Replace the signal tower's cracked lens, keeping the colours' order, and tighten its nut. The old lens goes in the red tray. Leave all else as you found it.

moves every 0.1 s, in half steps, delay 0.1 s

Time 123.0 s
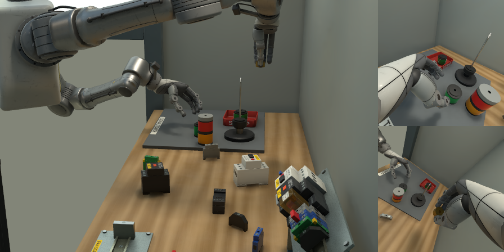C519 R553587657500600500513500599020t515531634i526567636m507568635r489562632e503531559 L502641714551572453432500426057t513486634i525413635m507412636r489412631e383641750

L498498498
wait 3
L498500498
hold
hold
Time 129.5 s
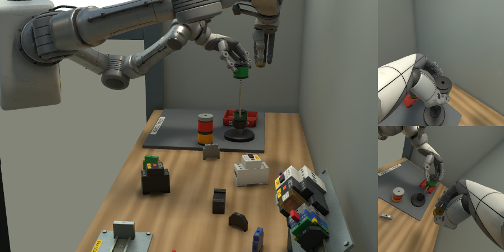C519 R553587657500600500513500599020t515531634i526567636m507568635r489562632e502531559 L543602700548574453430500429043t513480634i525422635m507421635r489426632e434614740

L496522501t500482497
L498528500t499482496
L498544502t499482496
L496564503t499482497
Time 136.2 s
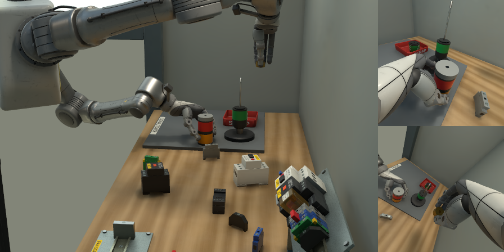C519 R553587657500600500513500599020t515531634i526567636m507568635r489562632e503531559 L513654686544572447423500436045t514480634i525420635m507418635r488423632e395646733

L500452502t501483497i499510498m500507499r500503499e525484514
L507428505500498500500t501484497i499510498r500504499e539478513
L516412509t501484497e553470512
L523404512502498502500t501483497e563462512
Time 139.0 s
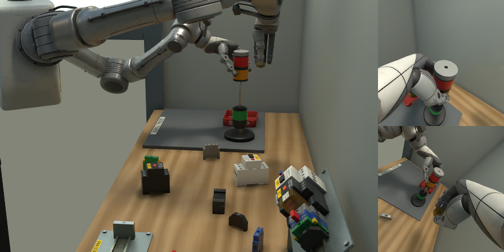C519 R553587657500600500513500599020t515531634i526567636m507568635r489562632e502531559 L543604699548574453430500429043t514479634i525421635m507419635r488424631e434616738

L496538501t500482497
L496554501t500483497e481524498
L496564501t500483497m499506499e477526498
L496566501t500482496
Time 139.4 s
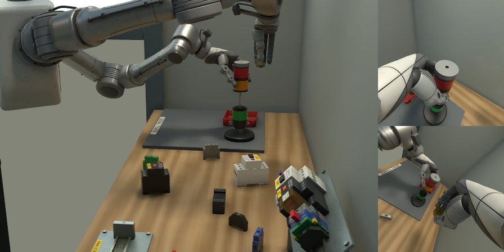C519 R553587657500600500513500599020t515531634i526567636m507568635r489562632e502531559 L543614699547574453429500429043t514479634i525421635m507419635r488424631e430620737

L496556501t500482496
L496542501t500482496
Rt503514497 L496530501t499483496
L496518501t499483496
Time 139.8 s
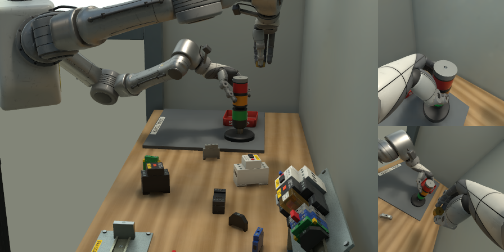C519 R553587657500600500513500599020t515531634i526567636m507568635r489562632e502531559 L543625699547574453429500429043t514479634i525421635m506419636r488424631e425626736

L496508501t499483496
Lt499483496
Lt499483497
Lt499483497
L496498501t499483497
Lt499483496
Lt499483496
Lt499483496
R496496503 Lt499485498i499508499m500505499
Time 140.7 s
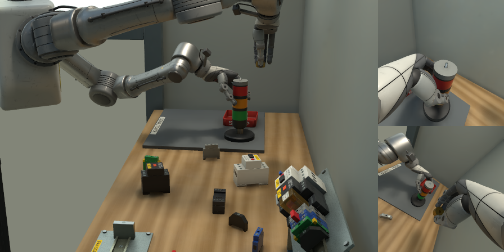C519 R553587657500600500513500599020t515531634i526567636m507569635r489562632e502531559 L543628699548574453429500429043t514479634i525421635m506419636r488424631e424627735

R494498509500494500500 Lt499494499i500503499m500502499r500501500
R492500520500484500500 Lt500501500i500500499m500499500r500499500
R490502531500474500500 L498498500i500499500
R489504539500468500500 Lt500501500r500499500
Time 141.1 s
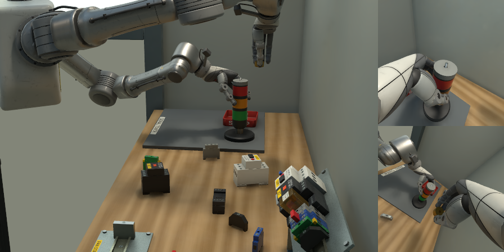C519 R552587660500600500504500600020t515531634i526567636m507569635r489562632e504532561 L543628699548574453429500429046t514480634i526419635m506417635r488423632e424627735

R488506545500466500500t504515496i497490497 Lm500499500r500499500
R487506547500464500500t504517495i497489497m500496499 Lt500502500i500498500m500498500r500497500
R486504545500462498500t504519494i498488496m500495498 L496512501t499506500i500494500m500494500r500493500
R486506543500462498500t504518494e518516570 L496530501t499509500i500491500m500492500r500487500
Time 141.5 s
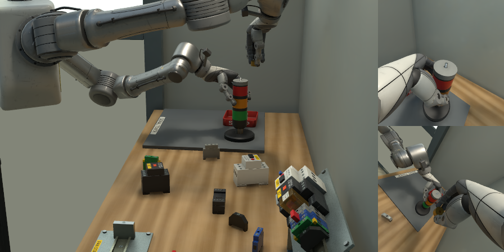C519 R550589669500600500477500597020t515532634i525567636m507569635r489562632e508536572 L543628699548574453429500429049t513482634i525418635m506416636r488421632e425627735

R484506546500464500500i498487496 L498544500498500498500t499506500m500495500e487510505
R485504548500464500500 L498552500497500496500e485504515
R487506547498464500500 L496556503e483508509
R486506545498464500500 L494552503498500498500e483514497
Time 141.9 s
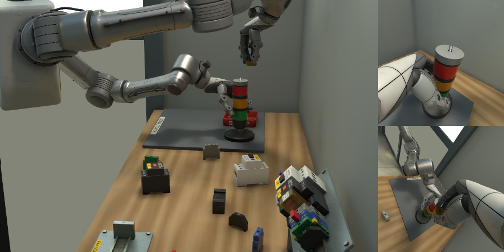C519 R548591679500600500450499587020t516532634i525567636m507569635r489562632e511540586 L543639699548573452429500429063t512489634i525410635m506409636r488409632e421629736

R486504545500464498500 L496542501498500498500i499500500e486514492
R486504545500464498500 L496528499498500498500e493510493
R484506544500462500500 L496514501
R486506545500462500500
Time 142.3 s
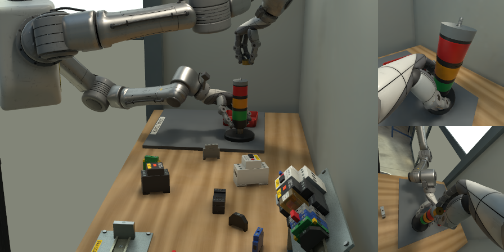C519 R545593689500600500428500569020t516532634i525567636m507569635r489562632e512543604 L543648700549572451429500429063t512489634i525410635m506409636r488409632e418632735

R488516545500466498500
R488528541500468498500
R487534527500478498500
R490534512498488498500
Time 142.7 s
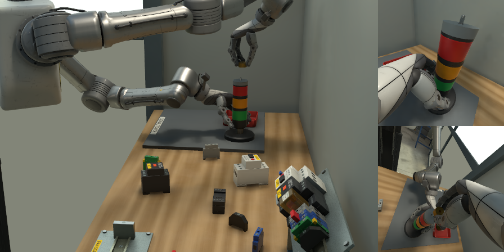C519 R543597699499600501413499549020t516532634i525567636m507569635r489562632e508547626 L543648700549572451430500429063t512489634i525410635m506409636r488409632e418633735

R494522499
hold
Rt502515496i499488496
Rt502512497i499490497m500496499
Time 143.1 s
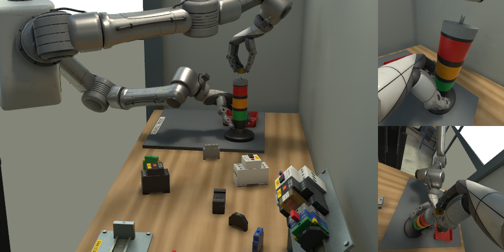C519 R543602699500600500411500546020t516532634i525567636m507569635r489562632e506550630 L543648700549572451430500429063t512489634i525410635m506409636r488409632e418633735

R496498499
Ri498490497
Lt501497500i500503500m500503500r501503500
L500500498t501495500i500505500m500505500r501505500
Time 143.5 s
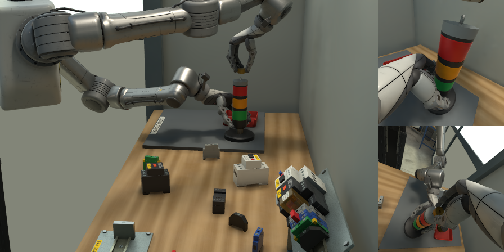C519 R543602700500600500411500546020t515532634i525567636m507569636r489562632e506550631 L543648700549572451430500429063t512489634i525410635m506410636r488409632e418633735

Lt501495500i500505500m500505500r500505500
Lt501496500i500505500m500505500r500505500
Lt501496500i500505500m500506500r500505500
Lt501496500i500505500m500506500r500505500
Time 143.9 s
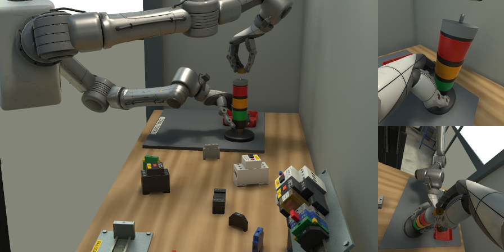C519 R543602700500600500411500546020t515532634i525567636m507569636r489562632e506550631 L543648700549572451429500429051t513483634i524416635m506416636r489416632e418633735

Lt501496500i500505500m500501499r500505500
Lt501497500i501500500m500500499r500505500
Lt500497500i500502500m500503499r500505500
Lt501481497i499511498m500508499
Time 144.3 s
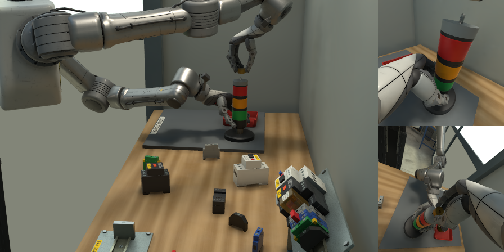C519 R543602700500600500411500546020t515532634i525567636m507569636r489562632e506550631 L543648700549572451429500429046t514480634i525419635m506417635r489422632e418633735

Lt503466490i498520495m500513497
Lt504460486i498524493m500515496
L498498500t504461486
L498500500t504460486i498525493m500517496r500502500
L498504500t504461486
L498508500t504461485m499517495
L498510500t504461485
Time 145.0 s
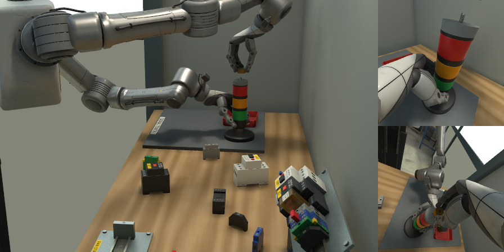C519 R543602700500600500411500546020t515532634i525567636m507569636r489562632e506550631 L543648699549572451429500429041t514477634i526421635m507419636r489426632e418633735

Lt504461486
Lt504461486m500517495
Lt504462486
Lt504462486
R495500497 Lt504461486
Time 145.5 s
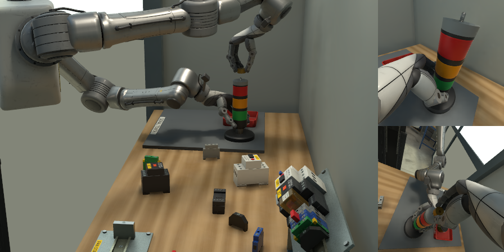C519 R543602700500600500411500546020t515532634i525567636m507569636r489562632e506550631 L543649699549572450429499429040t514476633i527421635m506419636r489427632e418633735

R493506497 Lt504461486
R494514499 Lt504462486
R496516499 Lt504462486
R496516499 Lt504462486
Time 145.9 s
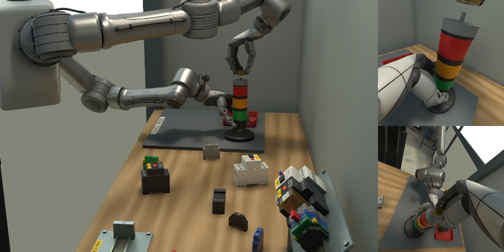C519 R543604700500600500411500546020t515532634i525567636m507569636r489562632e506551630 L543649699549572450429499429040t514476633i527421635m506419636r489427632e418633735

R496514499 Lt504461486
R496510499 Lt504461486
R498504498 Lt504462486
Lt504462486i496526492
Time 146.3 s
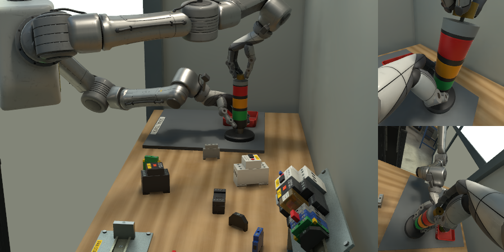C519 R543607700500600500411500546020t515531634i525567636m507569636r489562632e506553630 L543649699549572450429499429040t514476633i527421635m506419636r489427632e418633735

R496498499t502513497m500496498 Lt504462486
R496500499t501513497 Lt504462486
Rt502514496i498489496 Lt504462486
Rt502514496 Lt504462486
Lt504462486
Lt504462486
R496500499 Lt504462486
R498500498500510500500e504496489 Lt503462486
R498500498500538500500t502515496i499490497e521494441 Lt503462486e499500496
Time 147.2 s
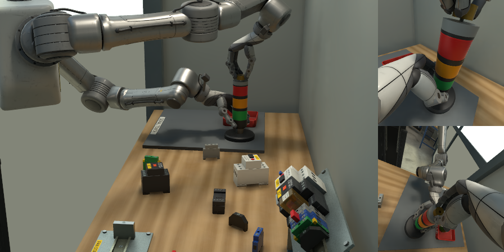C519 R543607700500600500411500546020t515531634i525567636m507568635r489562632e506553630 L543649699549572450429499429040t514476633i526421635m506419636r489427632e418633735

R497500496502566500500t502516496i499489497m500496499 Lt503462486m501516495
R499500496502588500500t502518495m500495499e526484379 Lt503462486
R499500496502600500500t502518495i498488496 Lt503462486
R497500496502600500500t502517495 Lt503462486
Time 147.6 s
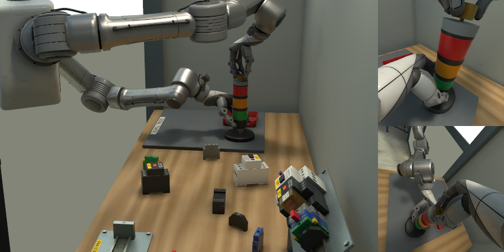C519 R543607700501600499433501574020t515532634i526567636m507569635r489562632e512550610 L543649700549572450429499429040t514476633i526421635m506419636r489427632e418633735

R498500498502596502500t502517495m499494498e494436438 Lt503462486
R498500498502584502500t502516495i497487496 Lt503462486
R498500498502574500500t502517495e481418498 Lt503462486
R498500498502570500500t502517495 Lt503462486
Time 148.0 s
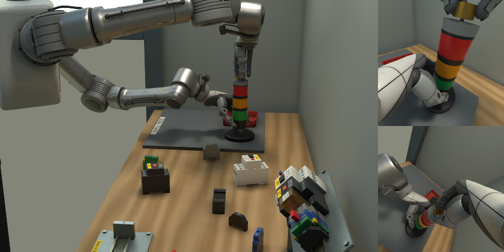C519 R543607700500600499506501600019t516532634i526567636m506569635r489562632e511536596 L543649699549572450429499429040t514476633i526421635m507419636r489427632e418633735

R495502497502570500500t502516495e494480501 Lt503462486
R495502497500574500500t501516495e508526498 L498508500t503462486
R497502496500580500500t501516495 Lt503462486
R498502498500592498500t501516495 Lt503462486
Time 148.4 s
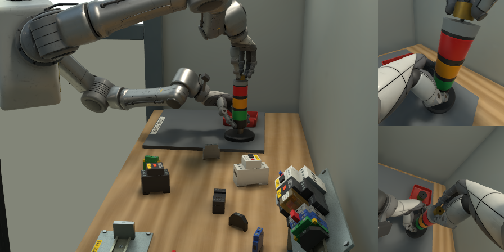C519 R542607700499600500557501582019t516533634i525568636m506569636r489562632e509529595 L543649699549572450429499429040t514476633i526421635m507419636r489427632e418633735

R498502500500602498500t501515495e497502568 Lt503462486
R498502500500608500500t501515495 Lt503462486
R498502498498608500500t501516495e483496603 Lt503462486
R498502498496608501500t501516495 Lt503462486
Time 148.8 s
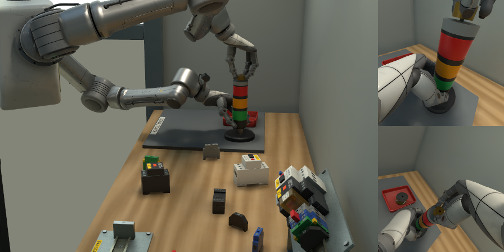C519 R543607700499600501595500532020t516532634i525568636m506569636r489562632e509530607 L543649699549572450429499429040t514476633i526421635m507419636r489427632e418633735

R498500498496608499500t501516496 Lt503462486
R497502496498608498500t501516496e467514612 Lt503462486
R497502496498608500500t501517495 Lt503462486i496526492
R496500499498606500500t501517495e461540605 Lt503462486
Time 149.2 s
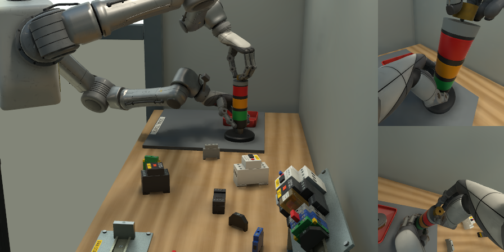C519 R543607700500600501583501444020t515531634i525567636m506568635r489562632e503531629 L543649699549572450429499429040t514476633i526421635m507419636r489427632e418633735

R495502497496602503500t501518495e449536608 Lt503462486
R495502497498590500500t501518495e443530605 Lt503462486
R496500499498570500500t501518495 Lt503461486
R496500499500538500500t501518495e471538552 Lt503461486
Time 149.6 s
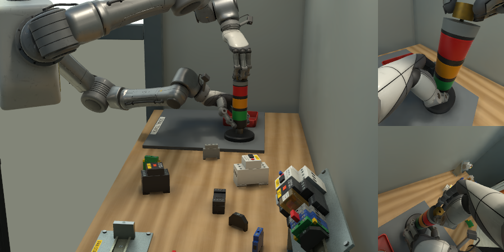C519 R543608700500600500521500402019t515531634i525566636m506568635r489562632e494537650 L543649699549572450429499429040t514477633i525421635m507419636r489427632e418633735

Rt501517495 Lt503461486
Rt501517495 Lt503461486
Rt501517495 Lt503461486
R497498496500500500500t501518495 Lt503461486
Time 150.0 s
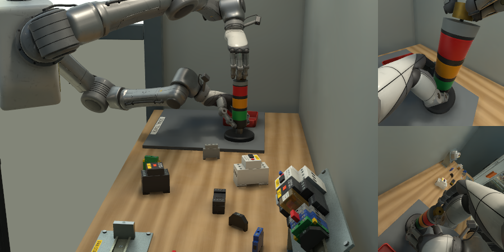C519 R543607700500600500505500400019t515531634i525566636m506568635r489562632e490540655 L543649699549572450429499429040t514476633i525421635m507419636r489427632e418633735

Rt501517495 Lt503461486
Rt501518495 Lt503461486
Rt501518495m501496498 Lt503461486
Rt501518495 Lt503461486
Rt501518495 Lt503461486
Rt500518495 Lt503461486
Rt500518495 Lt503461486
Rt500516495i498489496 Lt503461486
R497500496t500507498i499495498m500498499 Lt503461486
R495500497500498500500t500499500i500501500m500501500 Lt503462486
R495500497500496500500r500501500 Lt503462486
R498500498500496500500m500501500 Lt503461486
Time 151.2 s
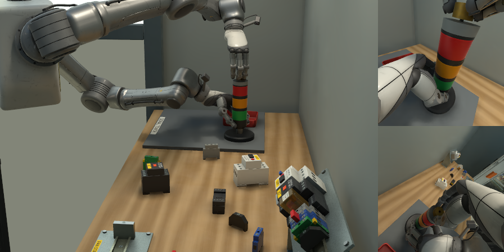C519 R543607700500600500505500400022t515530634i526567636m507569635r489562632e490540655 L543649700549572450429499429040t514476633i525421635m506419636r489427632e418633735

R498500498500478500500t500499500i500501500m500501500r500502500 Lt503462486
R497500496500450500500i500502500m500502500r500503500 Lt503462486
R499498496500424500500t499495499i499506499m500506500r500507500 Lt503462486
R499498496500406500500t499495500i499509499m500507500r500511500e526442434 Lt503462486
